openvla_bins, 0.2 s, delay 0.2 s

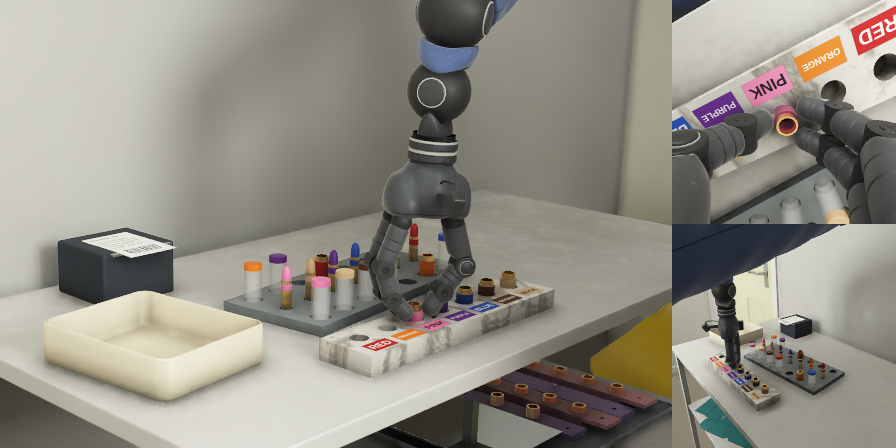R 101 96 1402, -9 97 21, -95 -2 -31, 18, tips 0 -21 176, 15 20 178, -15 20 178. Camera 472, 2 -97 -24

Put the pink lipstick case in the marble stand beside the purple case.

128 122 128 128 128 128 56 128 127 128 128 128 128 128 128 128
